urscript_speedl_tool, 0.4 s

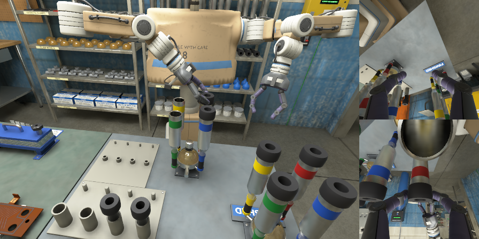R 105 301 624, 69 72 -8, 13 -1 99, 43, tips 0 -28 145, 0 32 146. L 326 357 622, -21 94 -28, 79 0 -61, 54, tips 0 36 146, 0 -35 147. Base. Camera 1357, 1 54 84, 100 -3 0

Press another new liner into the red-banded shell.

speedl(in_tool([-0.001, 0.002, -0.001, 0.00, 0.00, 0.00]), a=5) # right
rq_move(158) # right
set_thumb([0.000, -0.106, 0.049]) # right
set_index([0.000, 0.152, 0.088]) # right
speedl(in_tool([0.000, 0.000, 0.000, 0.00, 0.00, 0.00]), a=5) # left
rq_move(145) # left
set_thumb([0.000, 0.000, 0.000]) # left
set_index([0.000, 0.000, 0.000]) # left
set_base([0.000, 0.000, 0.000])
